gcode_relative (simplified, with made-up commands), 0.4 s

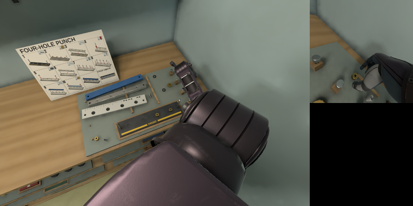R 314 -581 64, 15 -3 -99, -25 -97 -1, 24, tips 12 14 105, 13 65 105, 6 37 62, -8 34 55, -18 33 50. Base. Head -48 60. Camera 94 -53 719, 33 -37 -87, -75 -67 0

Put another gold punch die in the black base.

G91 G1 X-0.7 Y-6.2 Z-7.6 A-0.1 B-0.6 C-2.7 S24.4
